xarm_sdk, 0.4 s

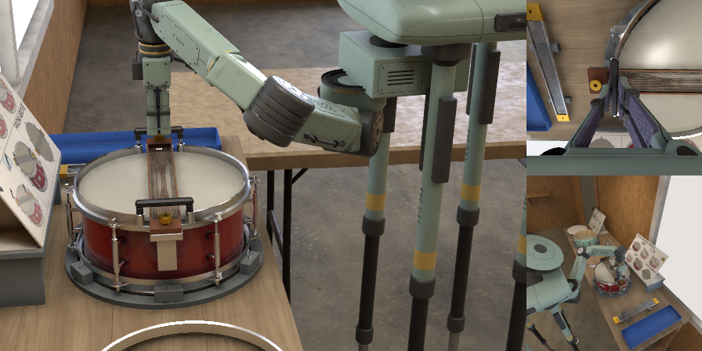R 615 -53 1032, 0 0 -100, 11 99 0, 11. Base. Camera 825 1581 1658, -23 -88 -41, -97 25 1
arm.set_servo_cartesian([614.5, -52.9, 1032.2, -179.8, 0.1, 173.8])
arm.set_gripper_position(78)
base.move(0.0, 0.0, 0.0)

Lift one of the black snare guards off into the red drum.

arm.set_servo_cartesian([614.4, -53.0, 1045.1, -179.9, 0.1, 173.7])
arm.set_gripper_position(44)
